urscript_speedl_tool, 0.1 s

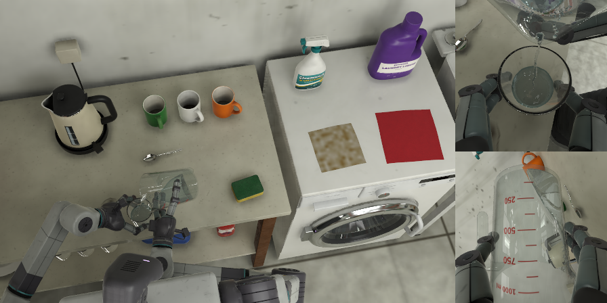R -166 1508 604, 5 -1 100, -48 87 3, 108, tips 0 -63 147, 12 62 148, -12 62 147. L -262 1612 568, 63 70 34, 47 0 -88, 67, tips 0 45 145, 12 -39 146, -12 -39 146. Camera 1663, 1 90 44, 100 -1 0

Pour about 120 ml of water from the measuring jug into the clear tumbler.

speedl(in_tool([0.040, 0.024, 0.011, -0.28, 0.16, 0.56]), a=5) # right
rq_move(67) # right
set_thumb([0.000, 0.000, 0.000]) # right
set_index([0.000, 0.000, 0.000]) # right
set_middle([0.000, 0.000, 0.000]) # right
speedl(in_tool([0.000, 0.000, 0.000, 0.00, 0.00, 0.00]), a=5) # left
rq_move(150) # left
set_thumb([0.000, 0.000, 0.000]) # left
set_index([0.000, 0.000, 0.000]) # left
set_middle([0.000, 0.000, 0.000]) # left
